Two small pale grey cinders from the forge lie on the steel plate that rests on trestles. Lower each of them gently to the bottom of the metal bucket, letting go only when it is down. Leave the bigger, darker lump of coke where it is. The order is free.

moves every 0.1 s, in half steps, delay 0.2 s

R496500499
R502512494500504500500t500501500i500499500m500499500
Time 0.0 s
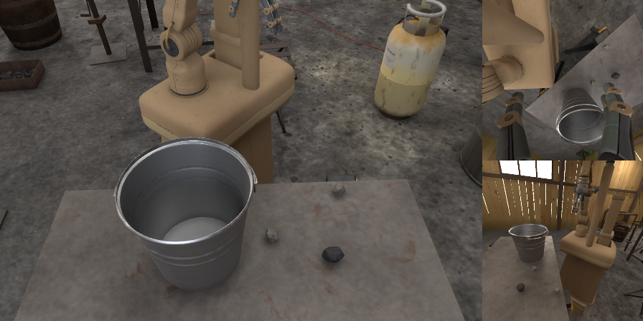C546 R502605456500600500576500435106t500437622i510562623m490562623e465578481

R512528489499510498500t500508503i500494502m500494502
R524546482497516495500t500502500i500498500m500498500
R535562475498522493500t500504499i500496499m500496499
R542572471498526491500
R545580468497528491500t500503499i500497499m500497499
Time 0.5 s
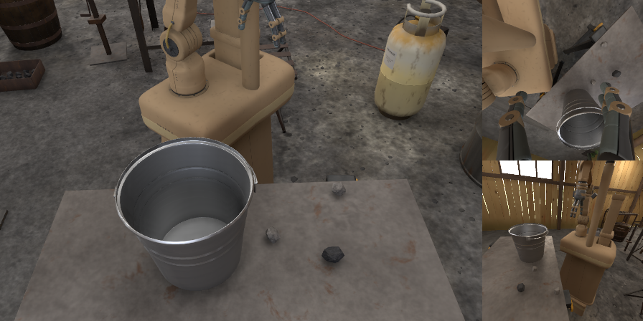C546 R508615452502600499568498426103t500441623i510558624m490558624e465578481

R546584466497530491500t500503500i500496500m500496500
R546584466497530491500t500504500i500495500m500495500
R546582466497530491500i500495500m500495500
R545582468499528489500t500503500i500495500m500495500
R545584468499528489500t500508500i500495500m500495500
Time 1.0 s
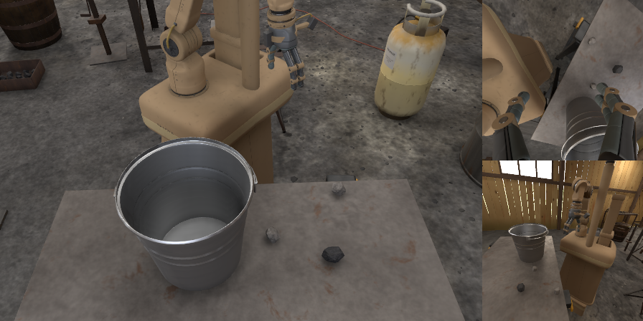C546 R522638443508600495544492411091t500446622i510552623m490552623e472581476

R546584466499530489500t500508500i500495500m500495500
R548584466499530489500t500509500i500495500m500495500
R548584464499528489500t500506500i500495500m500495500
R546584466499528489500t500507500i500495500m500495500
R546584466499528489500i500495500m500495500
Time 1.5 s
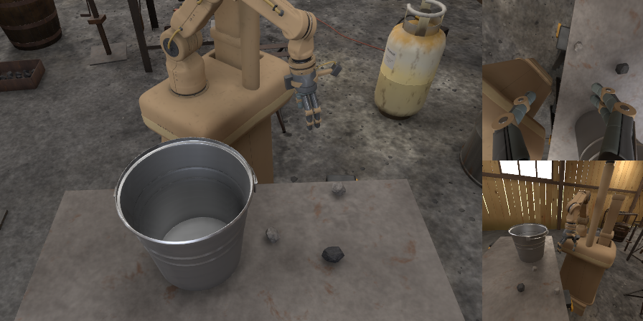C546 R536662434515599493517490402074t500456622i510545623m490545623e485591468

R546584466500528487500t500506500i500495500m500495500
R546584466500528487500i500495500m500495500
R543578467501526490500t500499500i500495500m500495500
R540568472501522490500t500499500i500495500m500495500
R530556478501518490500t500500499m500497500
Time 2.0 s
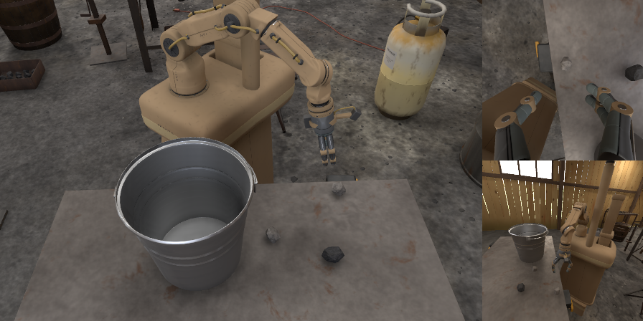C546 R550685425521597489489491401061t500463622i510538623m490538623e496610460

R522544482500514492500t500502500i500498500
R514530488499510496500t500502500i500497500m500496500
R509518492501506498500t500508500i500493500m500492500
R504510495501504498500t500501500i500500501m500500501
R499504498i500502500m500502500
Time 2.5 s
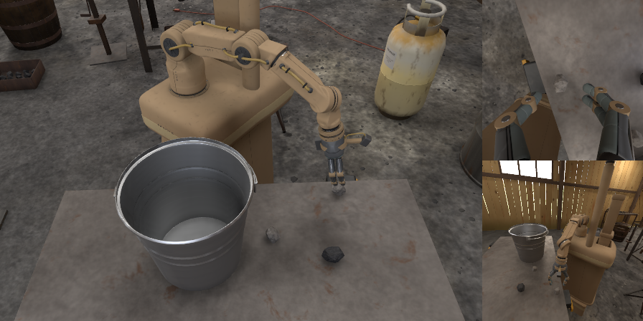C546 R556697421525596488476494403054t500465622i510533623m490532623e500626457

hold
hold
hold
hold
hold
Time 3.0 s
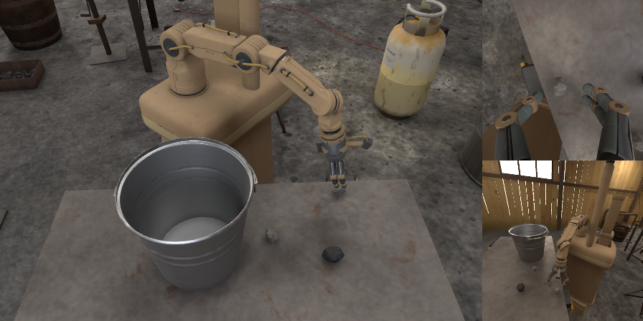C546 R557697420525596487475494403056t500464622i510535623m490534623e500627457

hold
R493498502
hold
hold
hold
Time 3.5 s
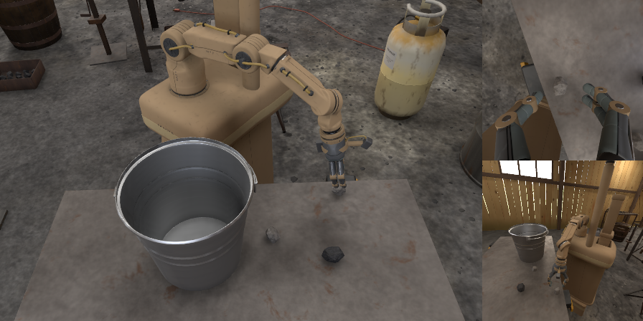C546 R556697420525596487475494403056t500464622i510535623m490534623e500626457

R497510503498508499500t500502500i500498500m500498500
R496524505499518498500t500505500i500496500m500496500
R498538506499522498500t500501500i500499500m500499500
R499544504499522498500t500505500i500496500m500496500
R499540504499516498500t500499500i500499500m500500501
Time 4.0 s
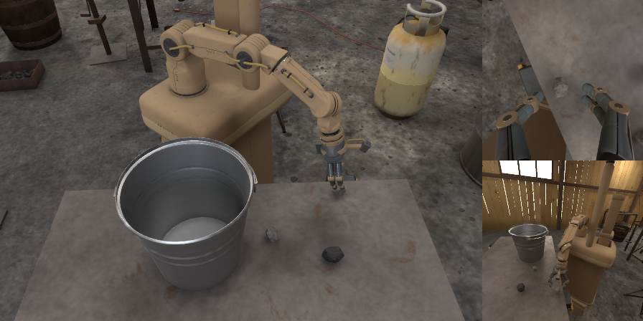C546 R557702421525596483465493407051t500467622i510533623m490532623e501628458

R497530503499510498500m500501500
R498520501t500499500i500501500m500501500
R496514501500502500500
hold
R496500501
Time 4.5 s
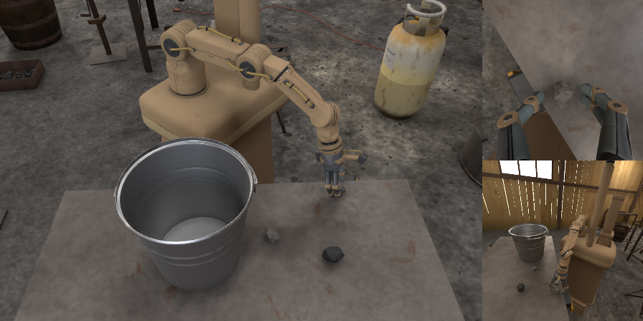C546 R557710421524595481456493410051t500467622i510532623m490532623e501635459

Rt500503500i500497500m500497500
Rt500505500i500495500m500495500
Rt500505500m500495500
Rt500505500i500495500m500495500
Rt500505500i500495500m500495500
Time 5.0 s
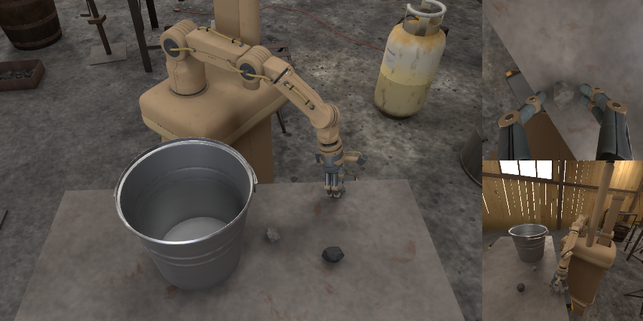C546 R557711421524595481456493410043t500471622i510528623m490529623e501635459

Rt500505500i500495500m500495500
Rt500505500i500495500m500494500
Rt500505500i500495500m500494500
Rt500505500i500495500m500494500
Rt500505500i500495500m500494500
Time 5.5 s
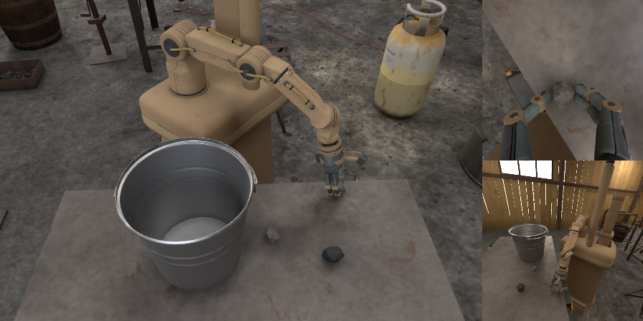C546 R557711421524595481456493410029t500478622i510522623m490521623e501635459

Rt500501500i500495500m500499500
Rt500503499i500498499m500497499
Rt500507498i500496499m500495498
hold
Rt500508498i500496499m500495499
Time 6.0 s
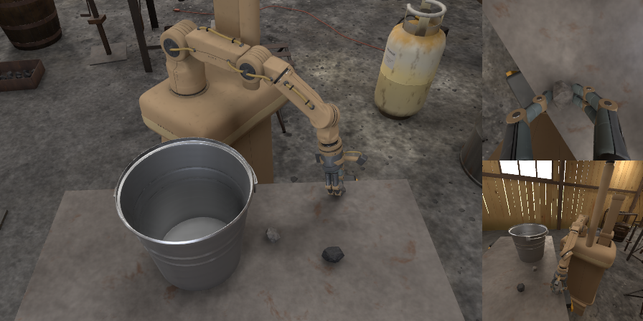C546 R557711421524595481456493410025t500479623i510519623m490519623e501635459

hold
Rt500507498
hold
hold
R496488501
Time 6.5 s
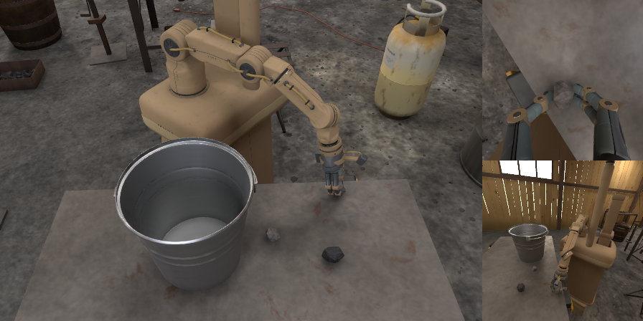C546 R557711421524595481456493410024t500480623i510519623m490519624e501635459

R492474500
R482456499499500502500
R472442496501502502500
R461432492501502504500
R447424488501502504500
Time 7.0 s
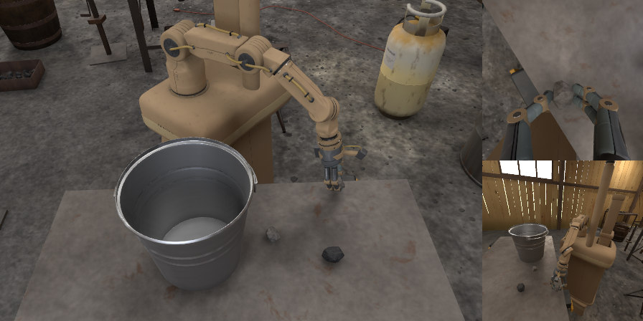C546 R554702420523595481456492411024t500480623i510519623m490519624e500624458

R438418486501504504500
R431416486502504507500
R429418485502506507500
R427420485502506507500
R427420485502506509500
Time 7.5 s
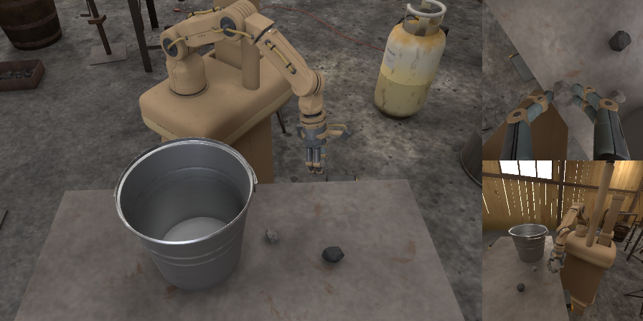C546 R538680416518596481453491412024t500480623i510519623m490519624e490602459

R428420483502506509500
R426420482503508509500
R424422482504510507500
R423424479504510507500
R421428478503510509500
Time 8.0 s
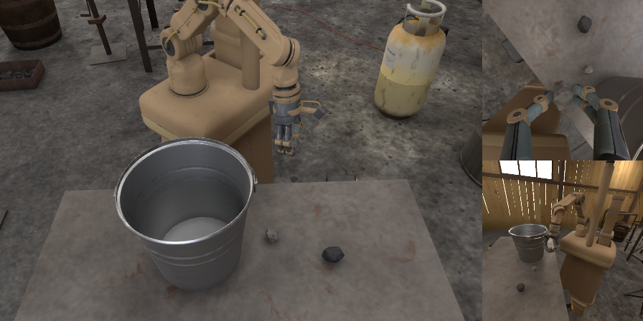C546 R518657411511598482448490415024t500480623i510519623m490519624e477590461

R418434475503512509500
R412442474504514507500
R405454470506516508500
R401466466506518508500
R398478465505520506500
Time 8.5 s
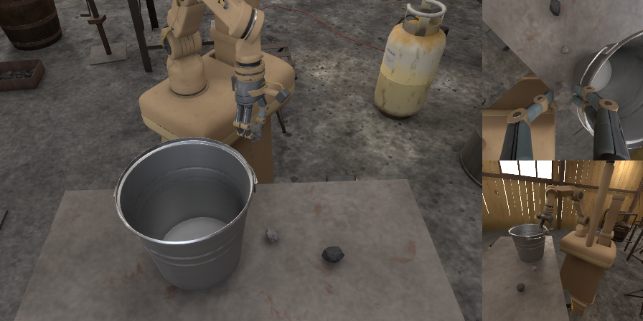C546 R495640404502599485439489421024t500480623i510519623m490519624e468587460

R396490465505520506500
R396502463507520506500
R398510463507520506500
R411514469505518506500
R428516474503514503500
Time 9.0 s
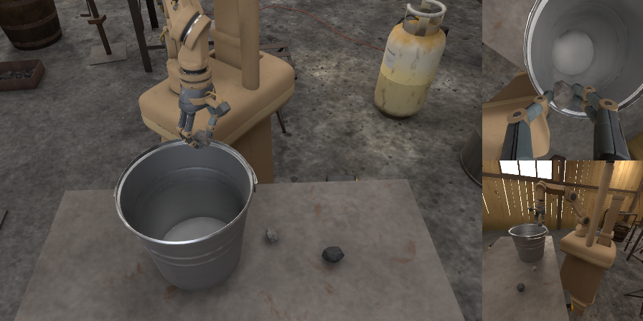C546 R467638394496599491426491434024t500480623i510519623m490519624e460592451

R449514483501508502500
R468508488501506502500
R485504495
R492502498
hold
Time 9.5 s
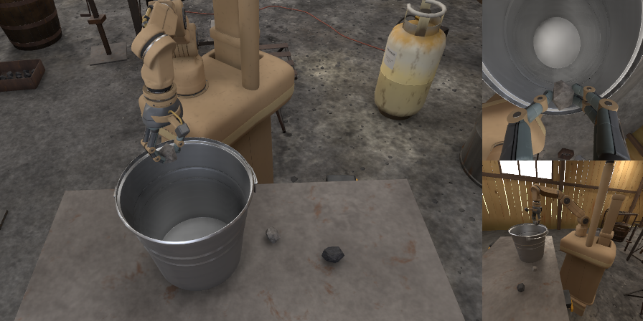C546 R455641389493600494421491440024t500480623i510519623m490519624e456598445

R498500501
hold
hold
hold
hold
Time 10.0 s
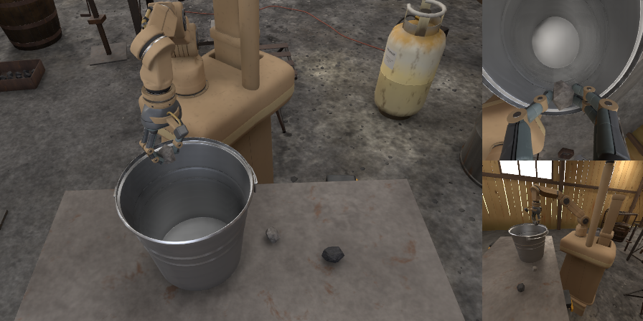C546 R455641389493600494421491440024t500480623i510519623m490519624e455598445

R499502502
hold
hold
hold
R498522499
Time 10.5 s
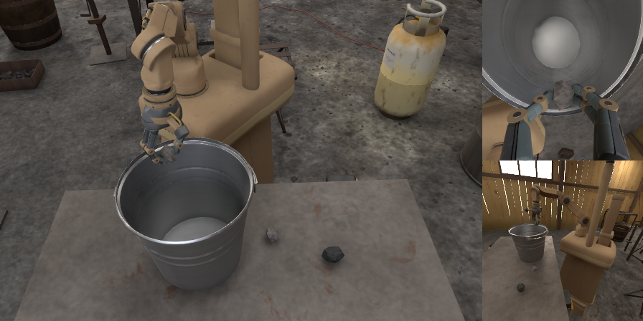C546 R455642389493600494421491440024t500480623i510519623m490519624e456598445

R501548498
R501568496
R501582496501500498500
R502594494
R502600492500500500500
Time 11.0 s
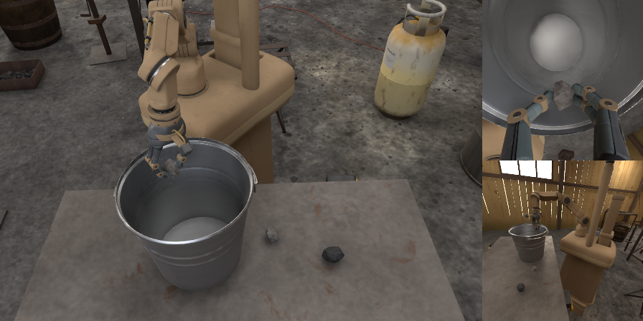C546 R456656388493600494421491440024t500480623i510519623m490519624e456598445

R502602492502498501500
R502604492
R502604494501500498500
R502600494
R502588494
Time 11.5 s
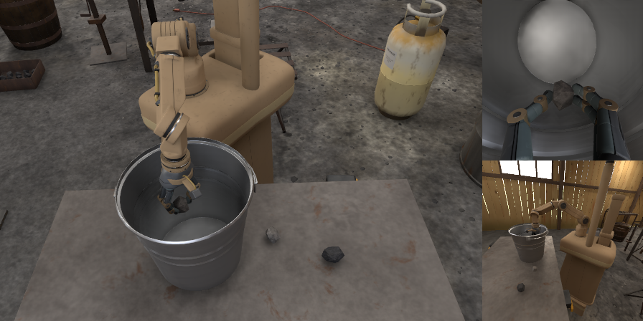C546 R457686386494600496421493439024t500480623i510519623m490519624e457609438

R501574496
R501560498
R498546499
R498532499
R498522499
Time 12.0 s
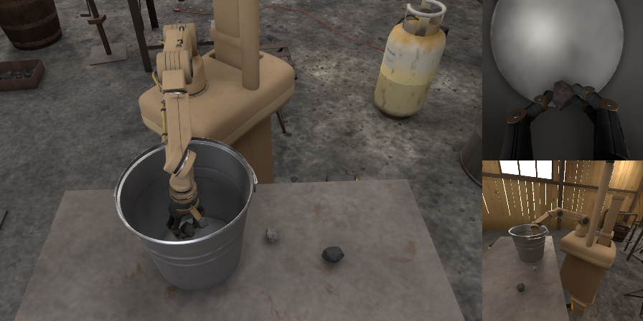C546 R458706385494600496421493439024t500480623i510519623m490519624e457622434

R498514501
R498508501
R499504502
Rt500506498i500495499m500493498
hold
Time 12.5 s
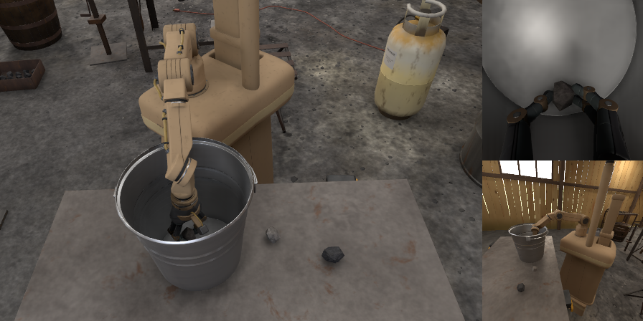C546 R458709385494600496421493439024t500481622i510519623m490519624e457625433

hold
Rt500503499i500498499m500497499
Rt500501500i500501500m500501500
Rt500499500
Rt500498500i500502500m500502500
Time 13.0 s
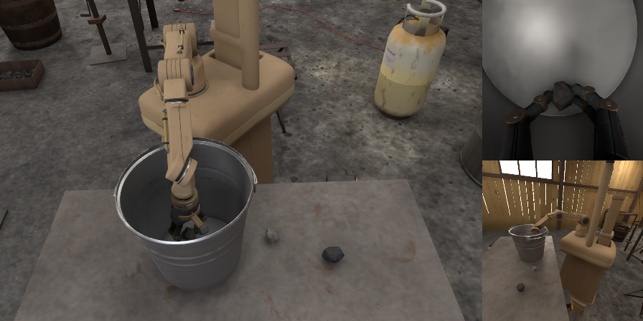C546 R458709385494600496421493439025t500480622i510520623m490520624e457625433

Rt500497500i500502500m500502500
R498500501t500497500i500503500m500503500
Rt500492500i500508500m500508500
Rt500491500i500509500m500509500
hold
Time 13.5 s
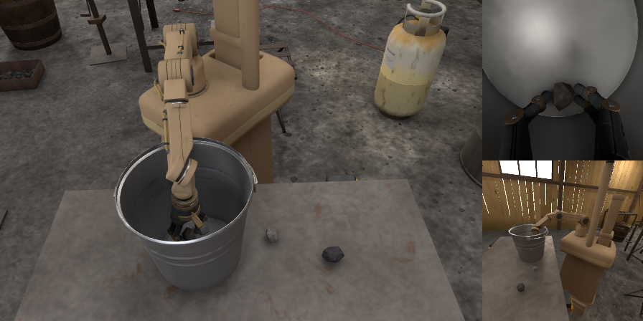C546 R458710385494600496421493439034t500476622i510524623m490524624e457625433

hold
hold
hold
hold
hold
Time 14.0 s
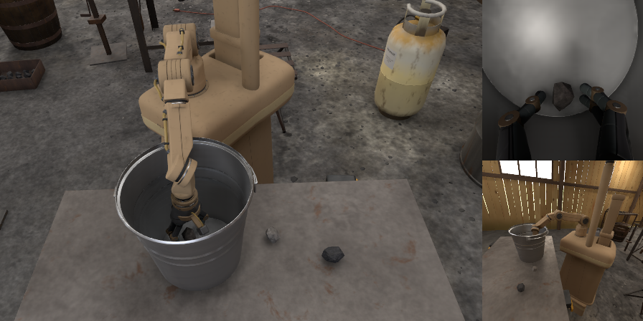C546 R458710385494600496421493439048t500469622i510531623m490531624e457625433

R499476502t500499500
R499452502501502498500
R500432500499506498500
R502418499499510498500t500499500i500501500
R506406502499516496500
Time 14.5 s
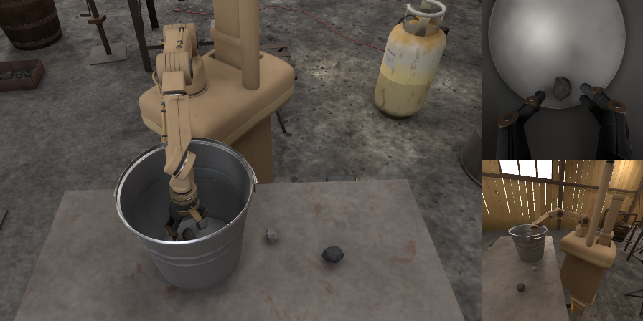C546 R458700385495600495420493441048t500468622i510531623m490531624e457618435

R508400500497520495500
R513400500495524494500i500501500
R518400501496526493500t500499500i500501500m500501499
R524400503496526493500
R530404503493526494500i500501500m500502500
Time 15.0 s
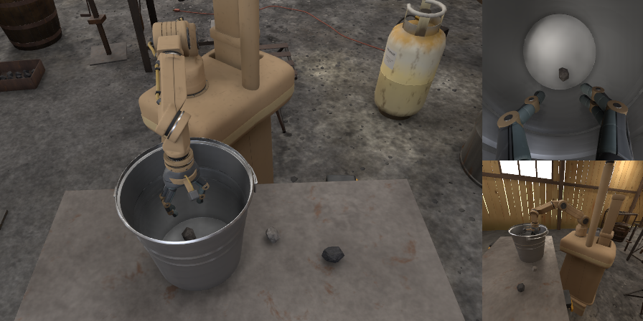C546 R462673385499600493409496458050t500467622i510532623m490531624e457604441

R542408506493522496500m500501500
R550412509492518498500t500499500i500501500m500501500
R559418511491512502500
R568428516491508503500i500501500m500501500
R580444520490502505500
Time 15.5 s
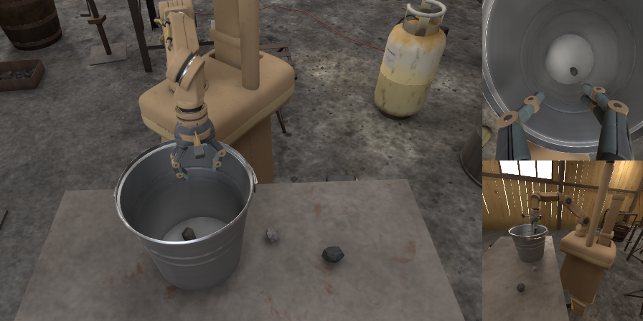C546 R475647386499599485403495476052t500466622i510532623m490533623e463597447

R587462522489494507500t500499500i500501500
R593486524488488511500
R595508524488484513500i500501500m500501500
R589530522488484513500
R582550520488488511500t500499500i500501500
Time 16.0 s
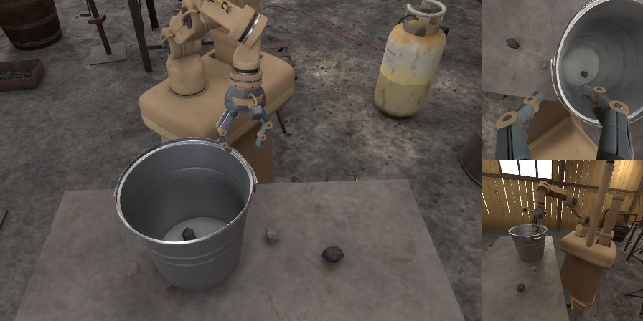C546 R500639392491596473406483471053t500466622i510533623m490533623e477598452

R568568516489494509500
R554582508488500505500i500501500m500501500
R532592497490512499500
R512598489492522493500
R495598482493528489500
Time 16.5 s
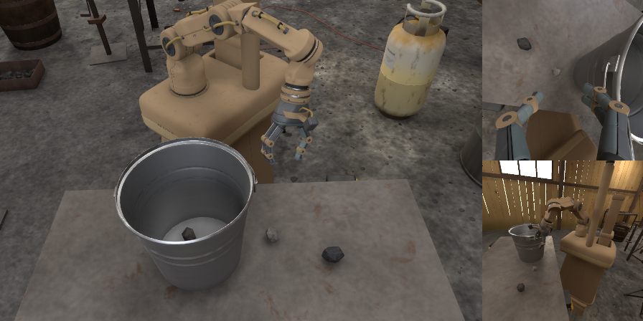C546 R518659395483591463408472473055t500465622i510534623m490534623e488605454

R484592476495532488500
R476586474495534488500
R472582475495534488500
R471570479495530490500
R474558482495526490500
